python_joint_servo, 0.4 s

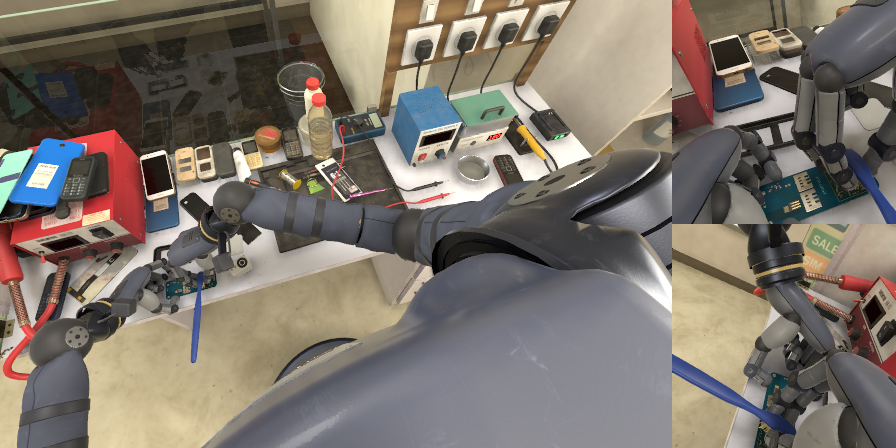R joints 23 13 -48 94 48 -62 -14, 427 74 36, -16 18 -97, 46 88 9, 6, tips 15 36 124, 24 57 125, 6 58 125, -10 43 56, -22 42 51. L joints 1 25 -18 100 50 -54 3, 453 128 -2, -14 -45 -88, -95 31 0, 22, tips 17 -21 107, 17 -71 108, 6 -46 62, -10 -43 56, -22 -42 51. Torso joints 730. Base. Head -35 62. Camera 102 -37 661, 38 -27 -89, -58 -82 0
right.servo_j([0.406, 0.226, -0.834, 1.638, 0.844, -1.078, -0.248])
right.gripper.move(0.006)
right.move_thumb(0.015, 0.036, 0.124)
right.move_index(0.024, 0.057, 0.125)
right.move_middle(0.006, 0.058, 0.125)
right.move_ring(-0.010, 0.043, 0.056)
right.move_little(-0.022, 0.042, 0.051)
left.servo_j([0.010, 0.437, -0.308, 1.744, 0.873, -0.942, 0.057])
left.gripper.move(0.022)
left.move_thumb(0.017, -0.021, 0.107)
left.move_index(0.017, -0.071, 0.108)
left.move_middle(0.006, -0.046, 0.062)
left.move_ring(-0.010, -0.043, 0.056)
left.move_little(-0.022, -0.042, 0.051)
torso.move(0.730)
base.move(0.000, 0.000, 0.000)
head.move(-0.616, 1.089)

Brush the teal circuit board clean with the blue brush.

right.servo_j([0.489, 0.344, -0.775, 1.626, 0.984, -1.120, -0.401])
right.gripper.move(0.000)
right.move_thumb(0.018, 0.058, 0.115)
right.move_index(0.021, 0.045, 0.120)
right.move_middle(0.006, 0.049, 0.121)
right.move_little(-0.021, 0.041, 0.051)
left.servo_j([0.011, 0.436, -0.308, 1.740, 0.873, -0.942, 0.056])
left.gripper.move(0.007)
left.move_thumb(0.017, -0.031, 0.104)
left.move_index(0.019, -0.061, 0.105)
left.move_middle(0.006, -0.045, 0.063)
left.move_ring(-0.010, -0.043, 0.057)
